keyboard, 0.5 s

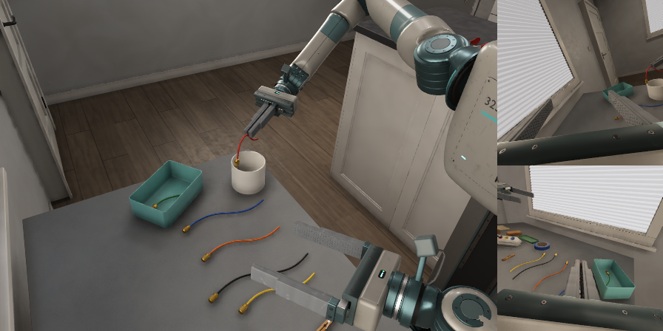R 7 596 887, -55 25 -80, -82 1 57, 3. L 55 475 375, -84 11 52, 53 24 81, 128. Camera 810, 0 63 78, 100 0 0

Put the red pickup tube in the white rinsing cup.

R> d1 w12 k2 q1 j2 x3
